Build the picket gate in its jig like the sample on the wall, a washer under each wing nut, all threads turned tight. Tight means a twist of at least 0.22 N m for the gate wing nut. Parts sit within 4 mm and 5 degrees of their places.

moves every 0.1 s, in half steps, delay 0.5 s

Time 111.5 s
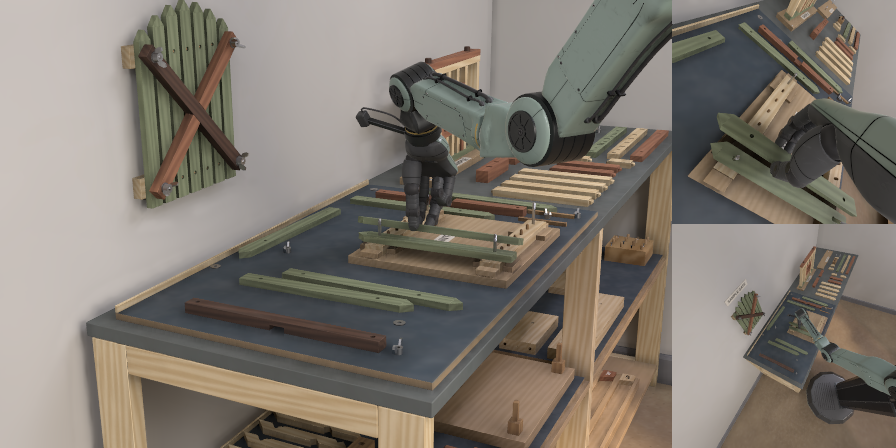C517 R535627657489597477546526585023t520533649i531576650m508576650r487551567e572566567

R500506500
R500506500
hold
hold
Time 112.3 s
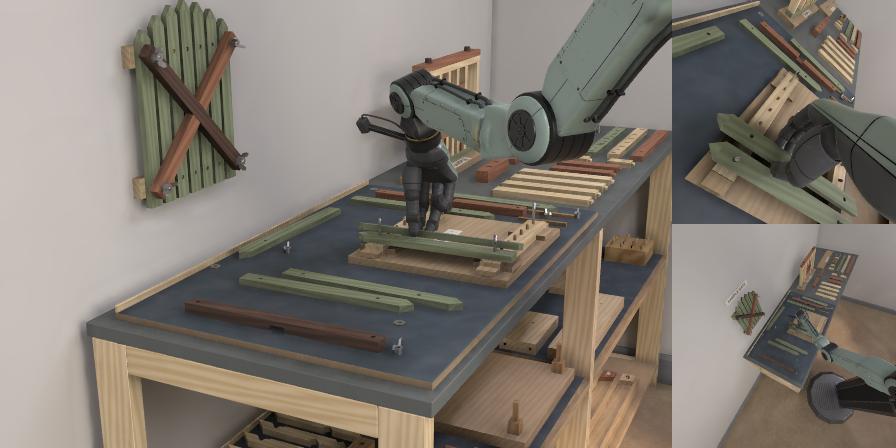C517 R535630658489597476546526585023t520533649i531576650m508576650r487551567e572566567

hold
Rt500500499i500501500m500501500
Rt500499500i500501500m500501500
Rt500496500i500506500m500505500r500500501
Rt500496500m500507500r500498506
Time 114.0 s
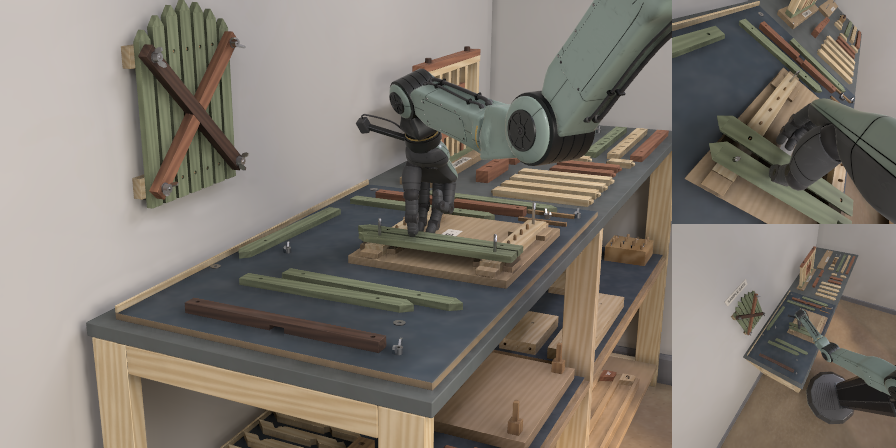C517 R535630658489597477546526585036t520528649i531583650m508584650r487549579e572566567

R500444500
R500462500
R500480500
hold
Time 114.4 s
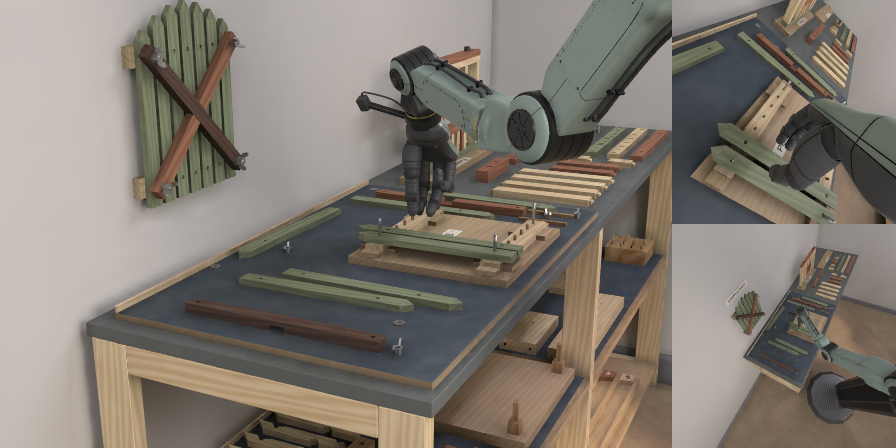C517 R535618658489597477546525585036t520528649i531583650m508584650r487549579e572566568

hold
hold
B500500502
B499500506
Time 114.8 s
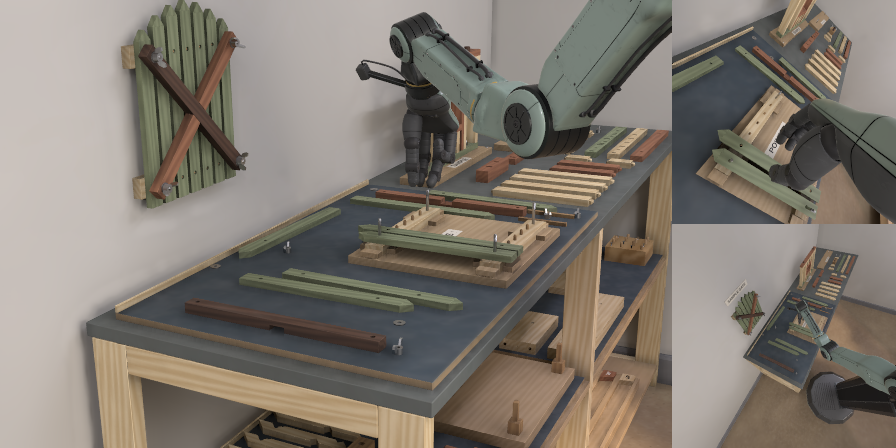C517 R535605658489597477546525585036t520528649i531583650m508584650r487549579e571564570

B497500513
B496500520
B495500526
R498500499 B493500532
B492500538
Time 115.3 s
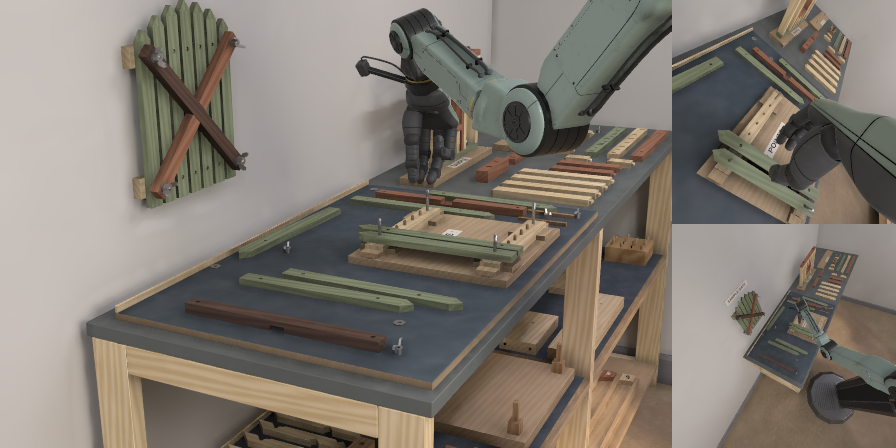C517 R535604657489597476546526585036t520528649i531583650m508584650r487549579e570564570

B491500543
R500498498 B490500548
B489499553
B488499557
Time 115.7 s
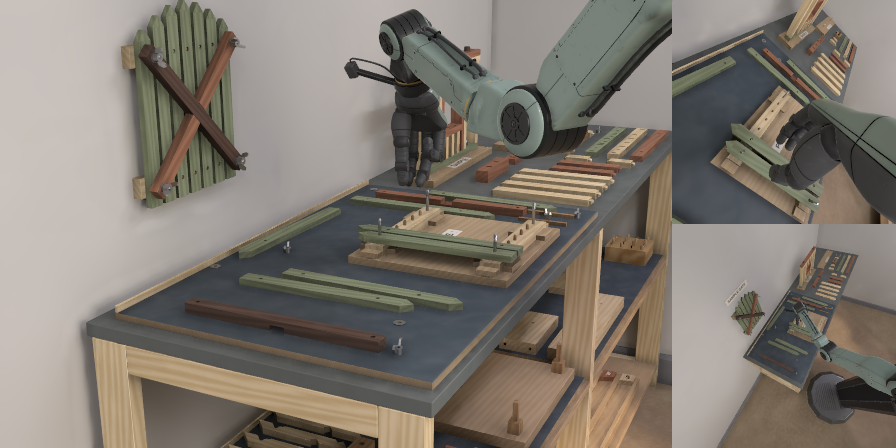C517 R528605653491597476541526588036t520528649i531583650m508584650r487549579e569564567

B488499559
B487499562
B486499565
B486499567
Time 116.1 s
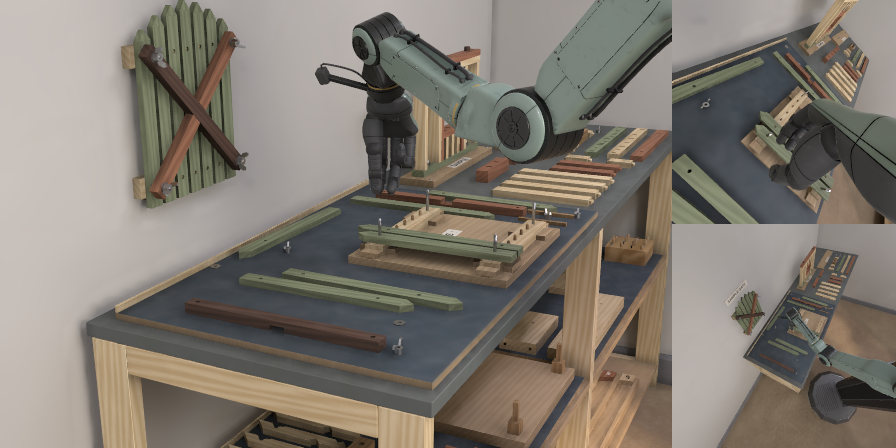C517 R515605640494597475529526592036t520528649i531583650m508584650r487549579e566564560

B486499568
R500500498 B486499568
B486499568
B486499567
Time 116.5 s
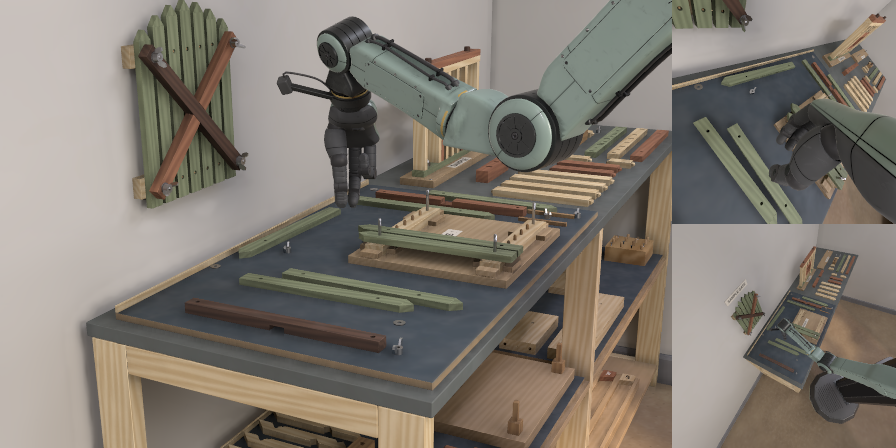C517 R500604621498597474514526596036t520528649i531583650m508584650r487549579e563564549

B486499565
B487499562
B488499560
B488499557
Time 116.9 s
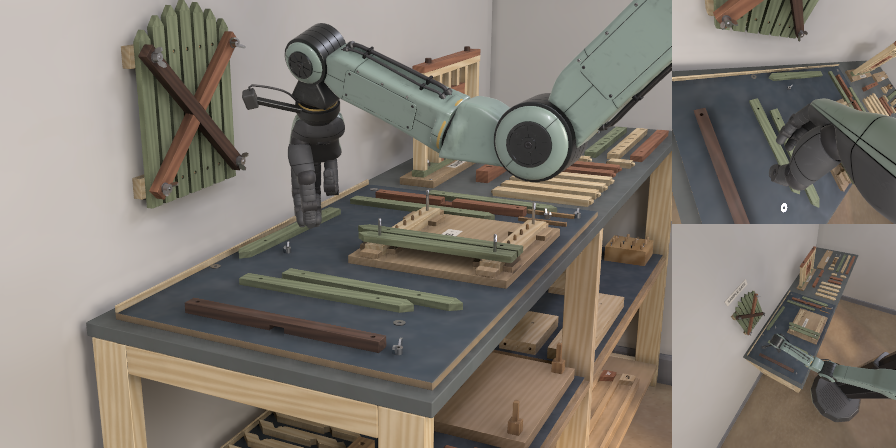C517 R487604595503597474494526596036t520528649i531583650m508584650r487549579e563564537

R500500500 B489499553
R500500502 B490499548
B491499543
B492500538
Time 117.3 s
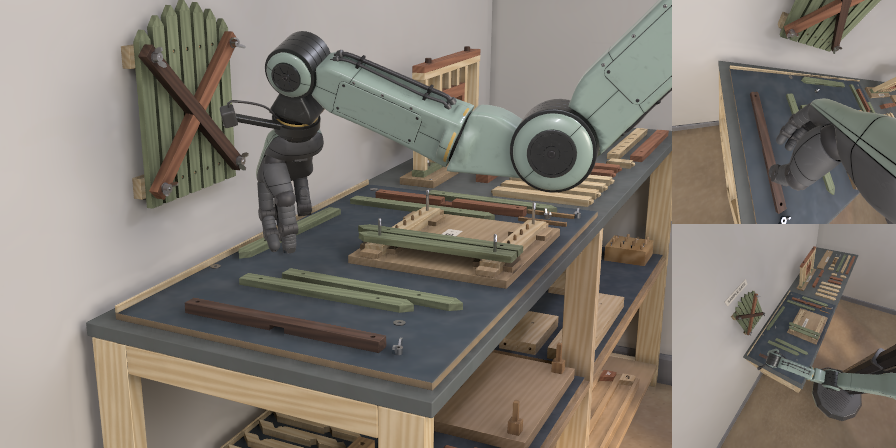C517 R478605562509597476473526593036t520528649i531583650m508584650r487549579e565564526

B493500532
R500500502 B494500527
B496500521
B498500514
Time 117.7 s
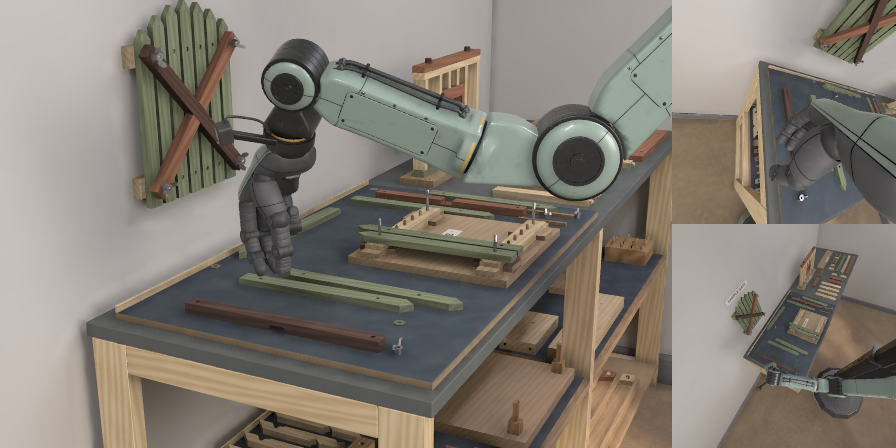C517 R477605541512597478459526588036t520528649i531583650m508584650r487549579e568564516

R500500502 B499500508
R498500500 B498500503
B493500500
B485500499
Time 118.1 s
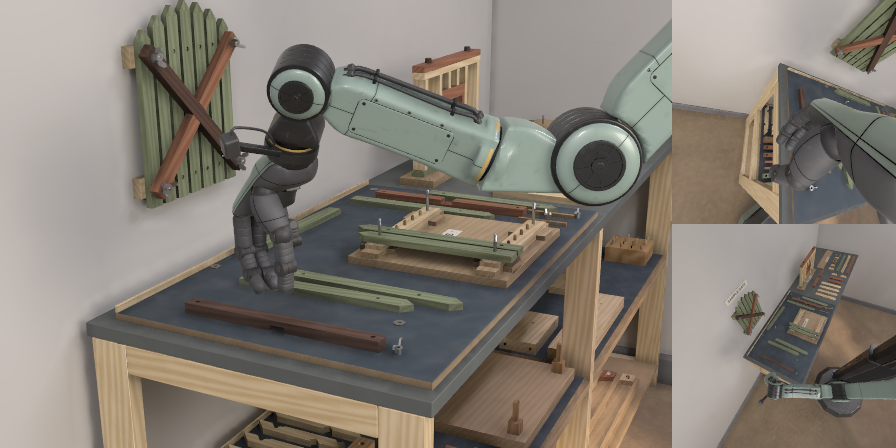C517 R478605524515597479449526582036t520528649i531583650m508584650r487549579e571564511

R503498503 B477500499
B470500499
B464500499
B458500499
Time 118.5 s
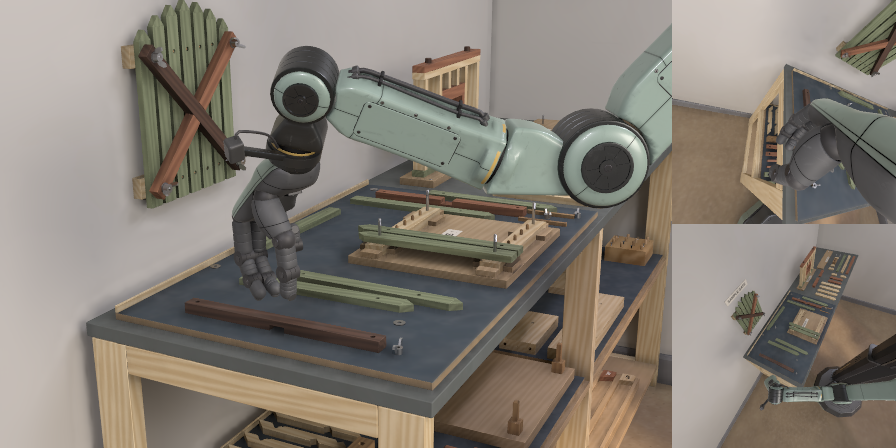C517 R478605520516597480447526581036t520528649i531583650m508584650r487549579e572564510

B452500499
B447500499
B443500500
B441500500
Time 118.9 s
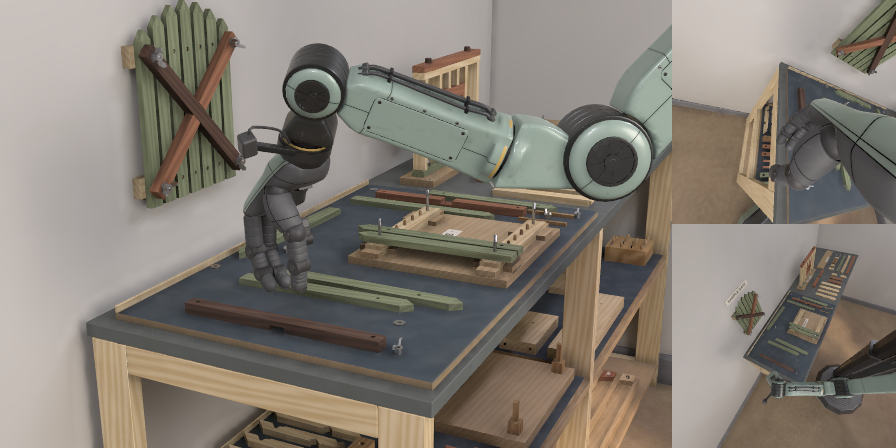C517 R481605527516597480447526581036t520528649i531583650m508584650r487549579e576564518

B439500500
B437500500
B437500500
B438500500
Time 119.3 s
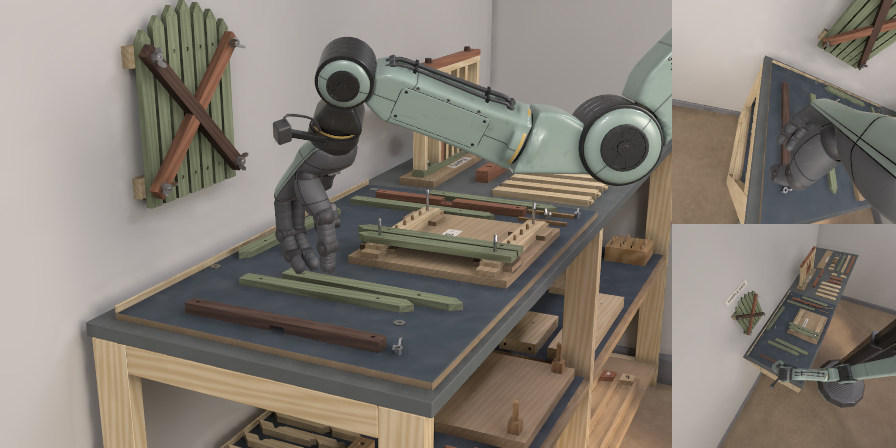C517 R491605547516597480447526581036t520528649i531583650m508584650r487549579e586564537

B440500500
B443500500
B447500500
B451500500
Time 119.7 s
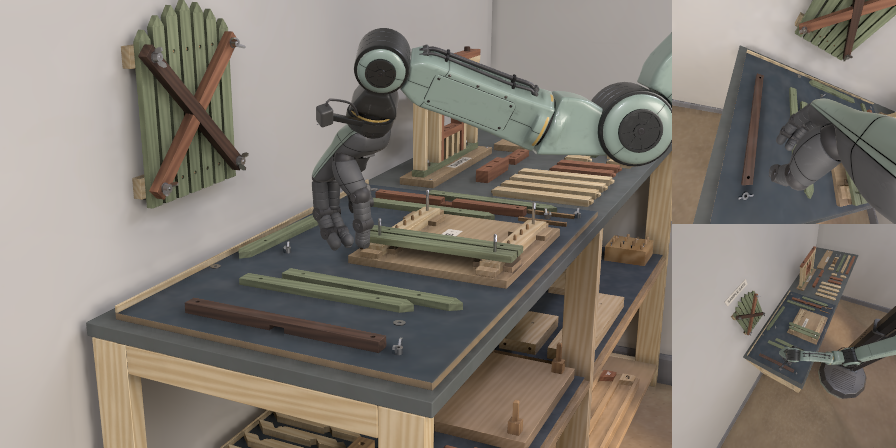C517 R504605571516597480447526581036t520528649i531583650m508584650r487549579e598564561

B456500500
B462500500
B469500500
B476500500
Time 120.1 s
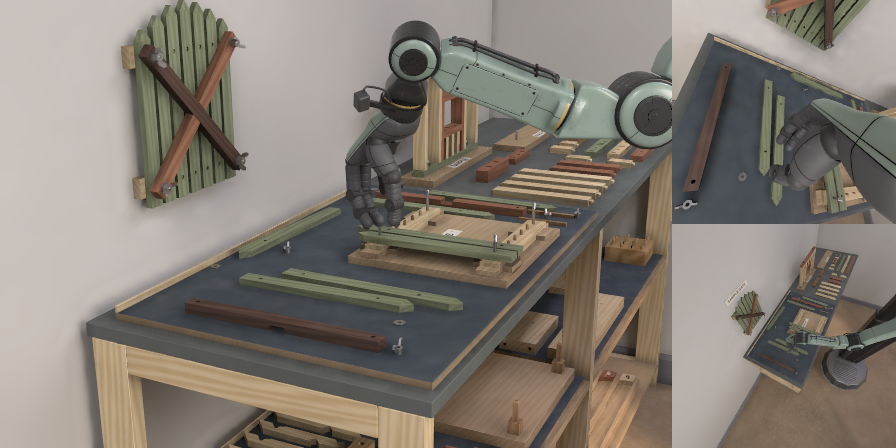C517 R516604595516597479447526581036t520528649i531583650m508584650r487549579e610564585

B483500500
B491500500
B497500499
B501500496
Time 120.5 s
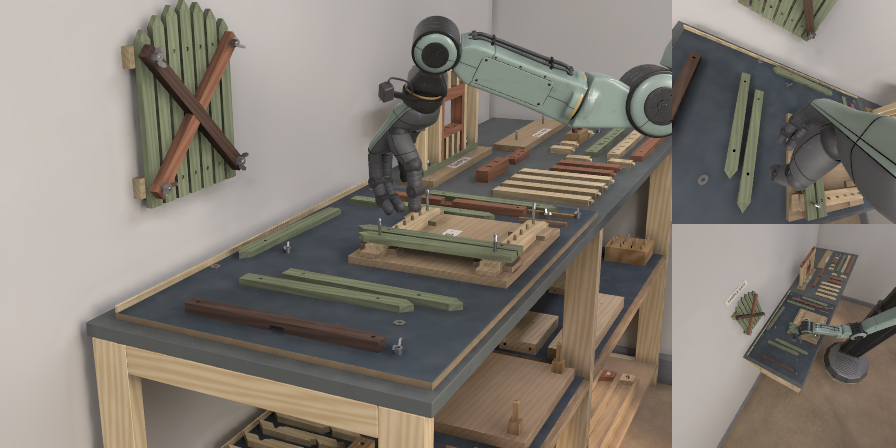C517 R525604613515597479447526581036t520528649i531583650m508584650r487549579e619564602

B502500492
B502500487
B502500482
B503500477
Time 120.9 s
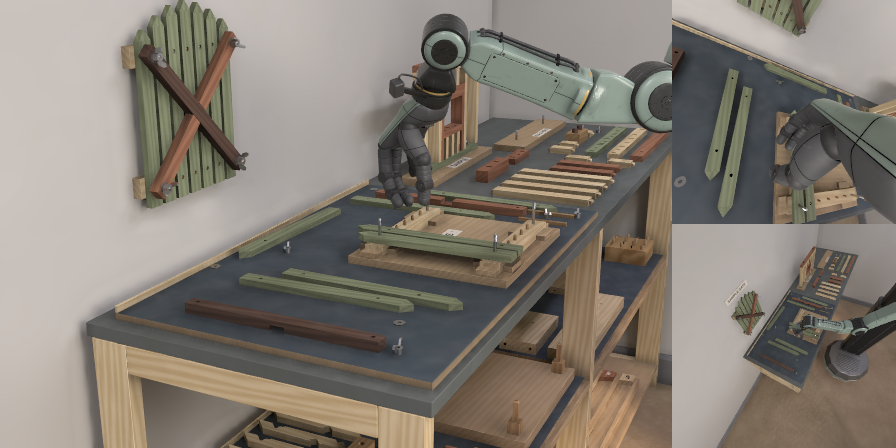C517 R528604620515597479447526581036t520528649i531583650m508584650r487549579e622564609

R500500502 B504500472
B505500467
R500500500 B506500463
B506500460
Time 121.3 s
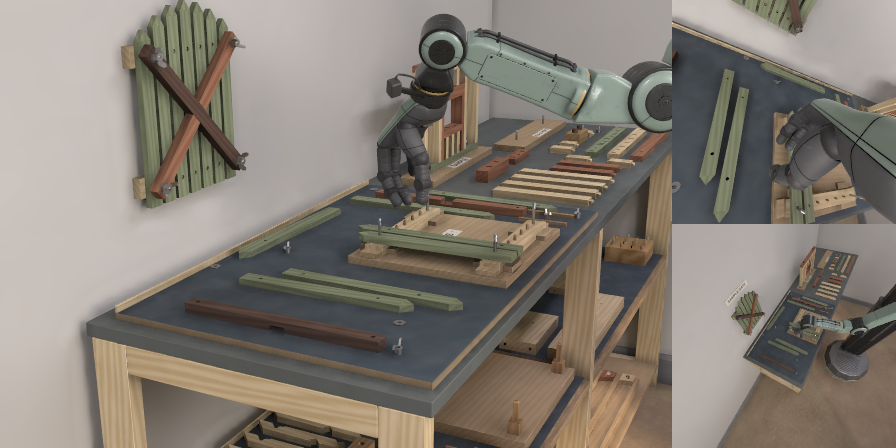C517 R528605623515597479449526582036t520528649i531583650m508584650r487549579e622564611

R500500502 B506500456
B507500451
B507500448
B508500445
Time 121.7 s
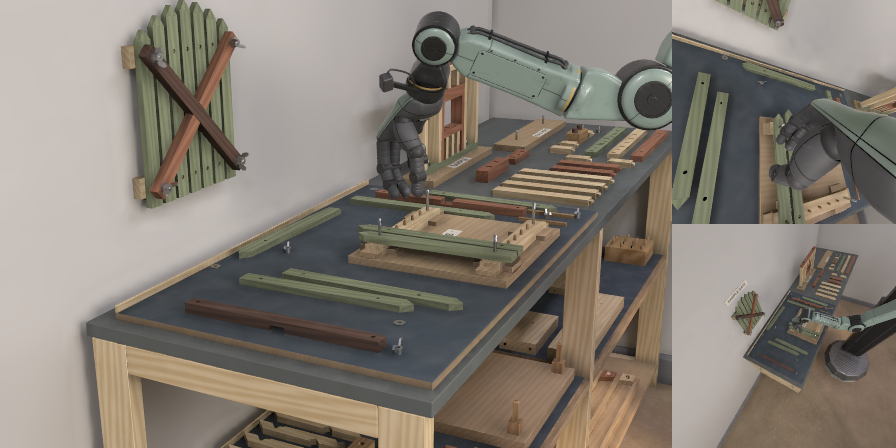C517 R527605636513597478456526586036t520528649i531583650m508584650r487549579e620564616

B508500442
B509500439
R502498501 B509499437
B510499435
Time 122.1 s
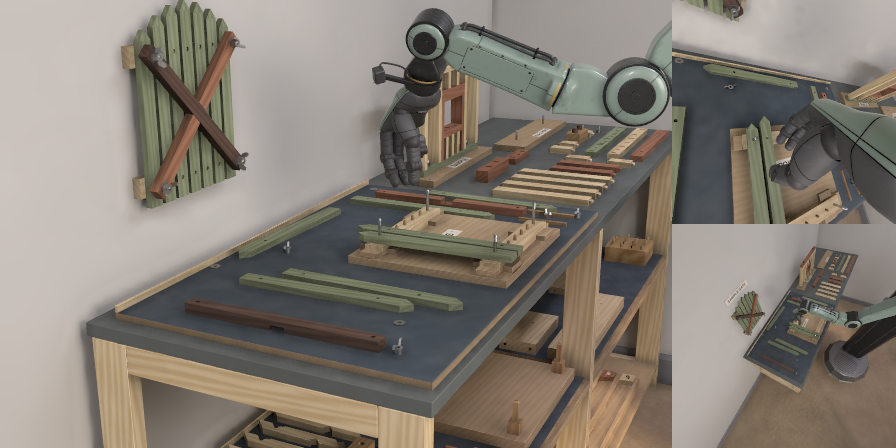C517 R528605654511597477466526590036t520528649i531583650m508584650r487549579e618564624

B510499434
B510499432
B509499431
B510499430
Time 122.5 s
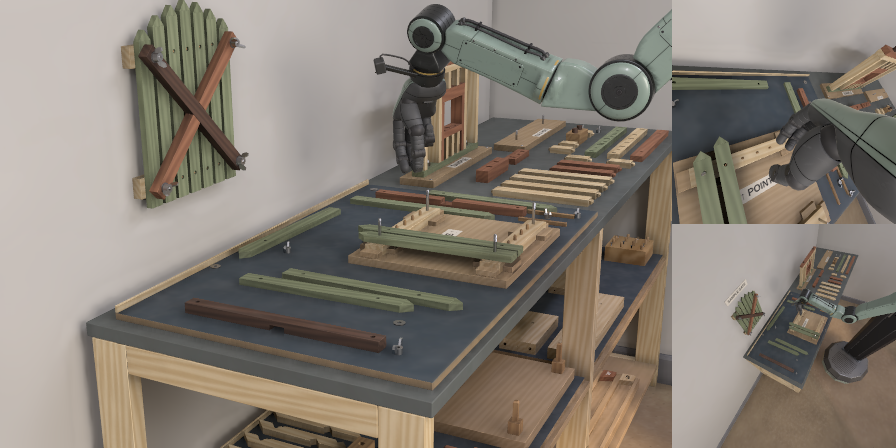C517 R535605683506597475484526595036t520528649i531583650m508584650r487549579e616564635

R500500502 B510499430
B510499430
B510499431
B510499431
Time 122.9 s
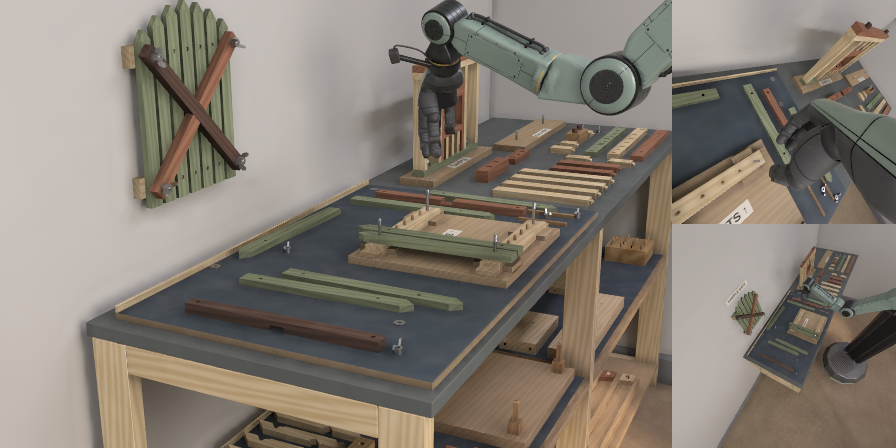C517 R545604708501597474501526597036t520528649i531583650m508584650r487549579e617564648

B510499432
B510499433
B509499435
R500500498 B509499437
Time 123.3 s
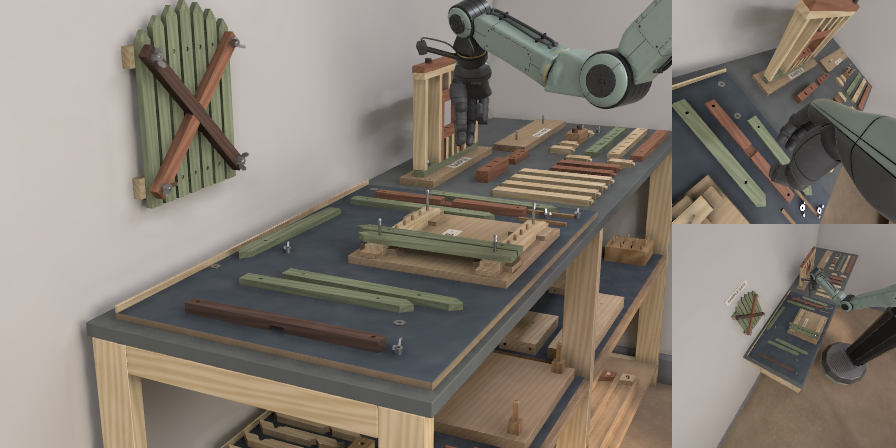C517 R567605739495597475525526593036t520528649i531583650m508584650r487549579e622564662

B509499439
B508499441
B507499444
B507499447
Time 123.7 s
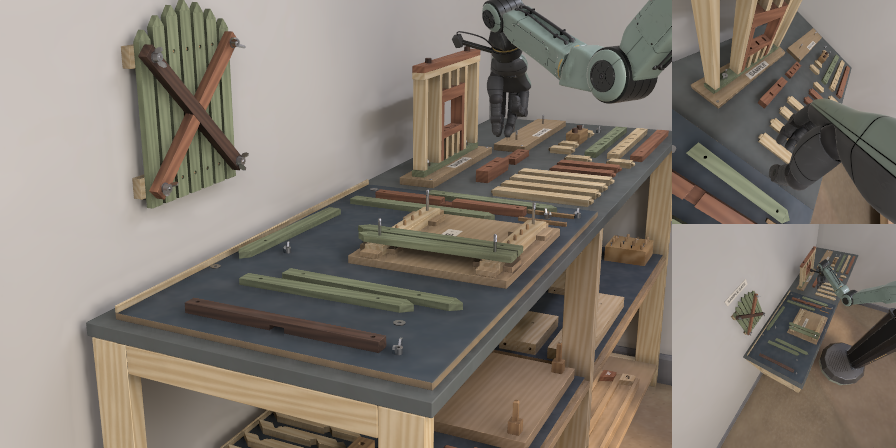C517 R591604760490597476544526586036t520528649i531583650m508584650r487549579e628564673

B507499451
B507499455
R498500499 B506499459
B505499462
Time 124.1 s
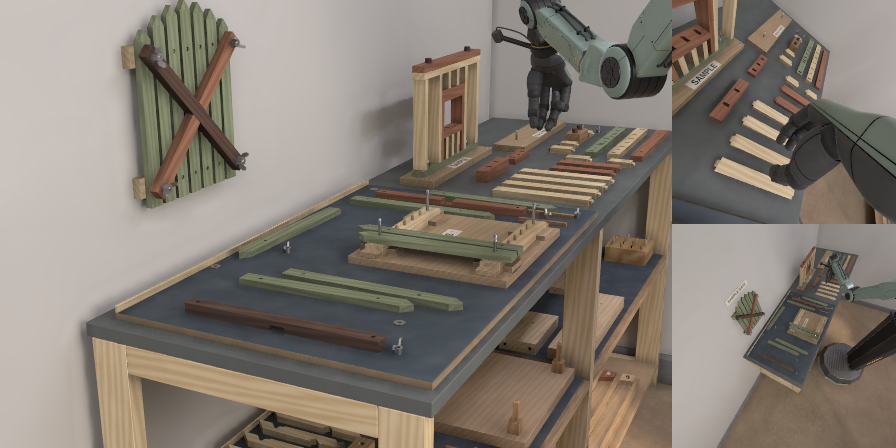C517 R616605775486597479559526576036t520528649i531583650m508584650r487549579e636564682

B505499466
B504499470
R498500500 B503499475
B503499480
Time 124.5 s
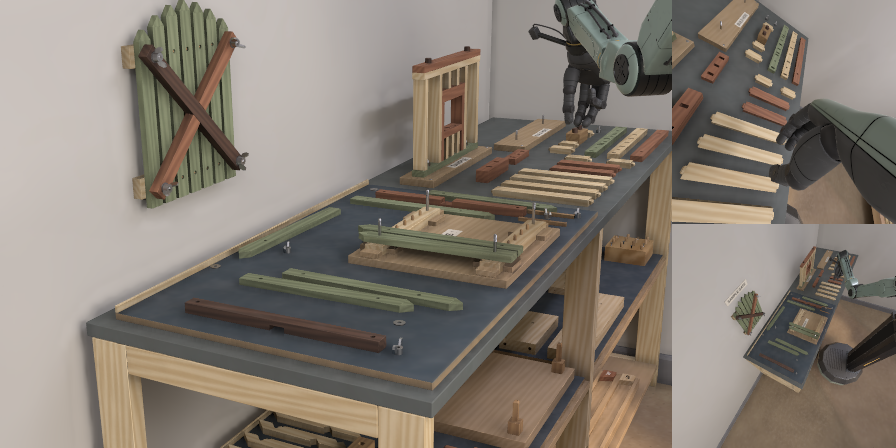C517 R638605783482597481570526566036t520528649i531583650m508584650r487549579e644564688

B502499484
R498498499 B501499489
B501499494
hold
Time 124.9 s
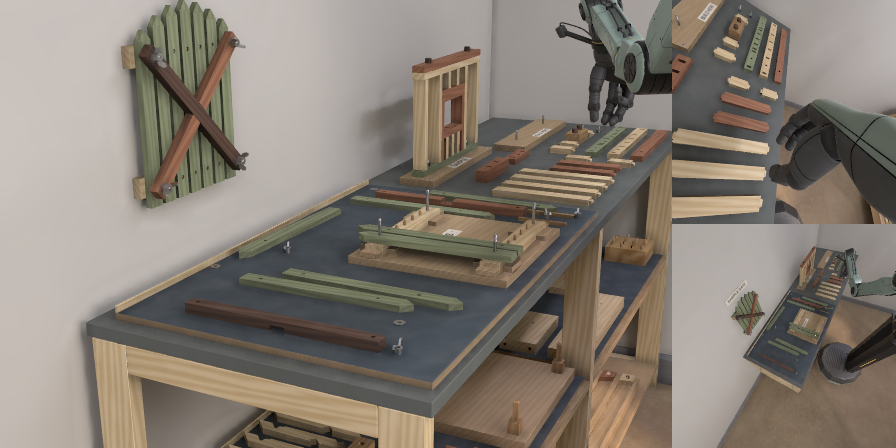C517 R653605786480597483577526558036t520528649i531583650m508584650r487549579e649564692

hold
hold
R500500500
hold
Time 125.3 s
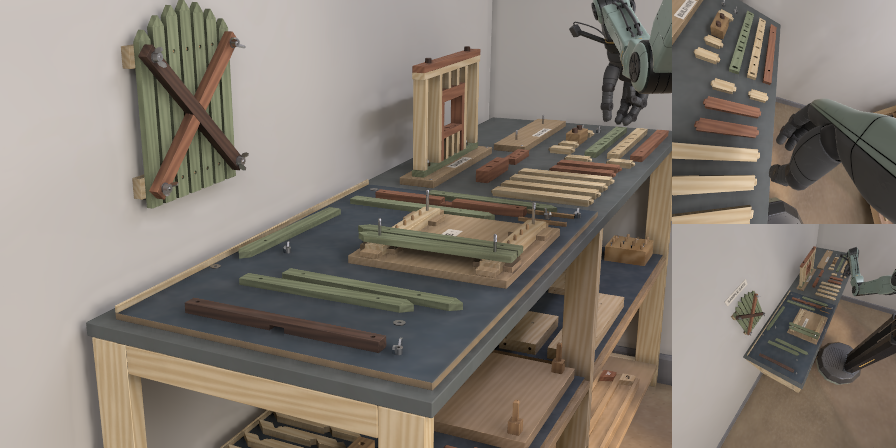C517 R661605788480597484580526555036t520528649i531583650m508584650r487549579e652564693

hold
R488486495 B500500500
R474474488
R451480475
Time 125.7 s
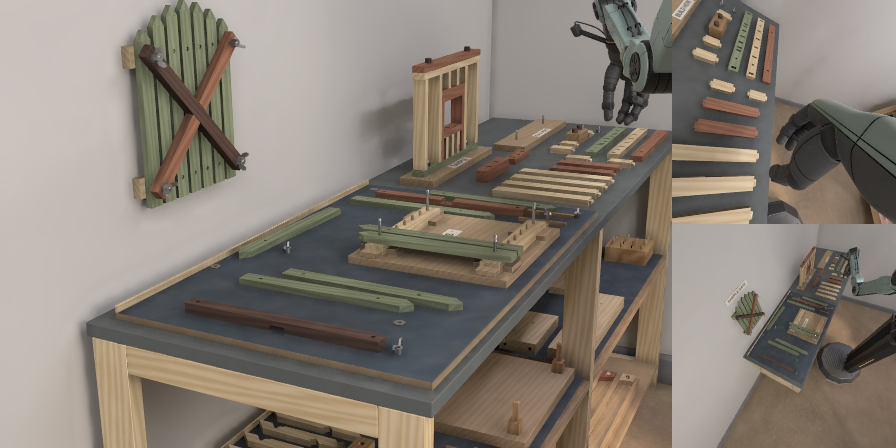C517 R661605788480597484580526554036t520528649i531583650m508584650r487549579e652564693

R427492465
R404506456501494498500
R390518449503490495500
R385522444504486493500
R385522444506486492500
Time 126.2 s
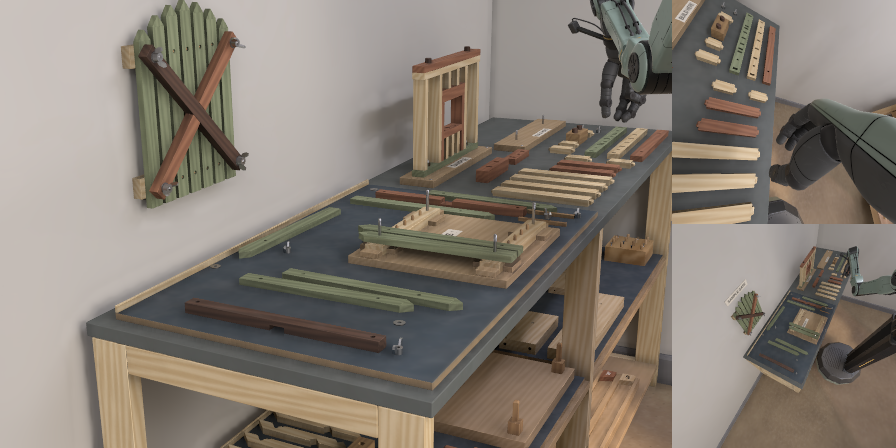C517 R658602787480597484580526554036t520528649i531583650m508584650r487549579e651564693

R383522445506484492500
R383522445506484492500
R383522445509484494500
R383524445509482494500
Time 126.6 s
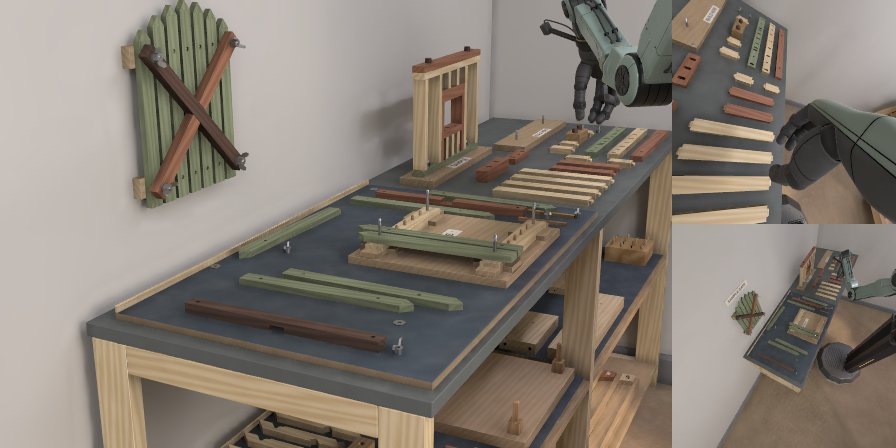C517 R639603777482597485578523558036t520528649i531583650m508584650r487549579e642569685

R385522444509482494500
R385522444509484494500
R385522444509484494500
R385522444509482496500
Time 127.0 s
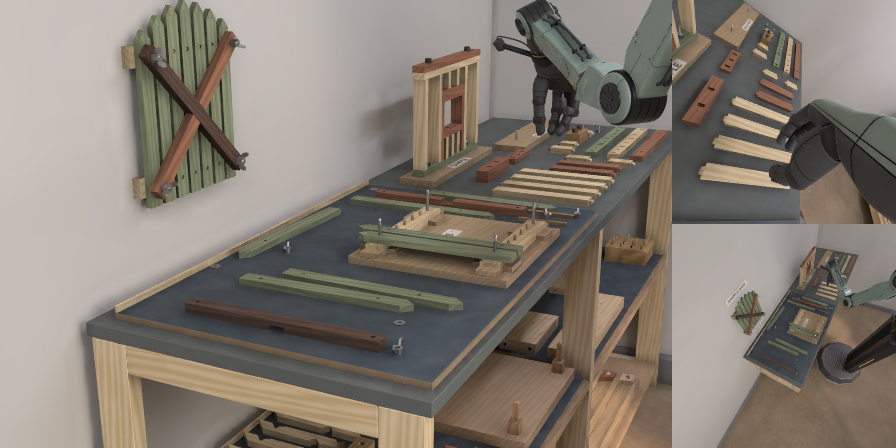C517 R613607765491599489572514568036t520528649i531583650m508584650r487549579e632575673

R386526446509484496500
R387530446507486496500
R392538449508486498500
R402546452506488499500
